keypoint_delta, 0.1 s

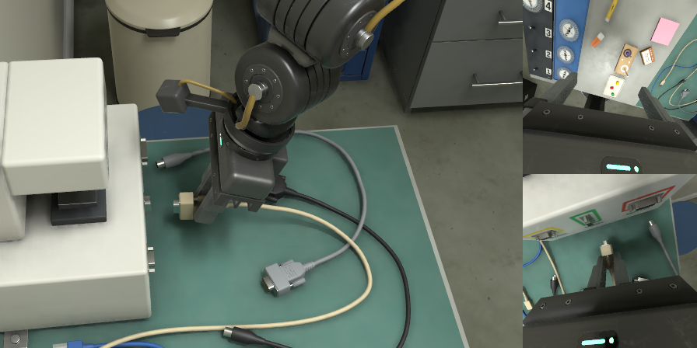R -10 688 482, -34 94 -3, -9 0 100, 15. L 92 452 -37, 0 100 0, -25 0 97, 110. Camera 731, 6 79 61, 100 -7 0

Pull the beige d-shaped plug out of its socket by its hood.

R500520500497499520501499491 L500500500
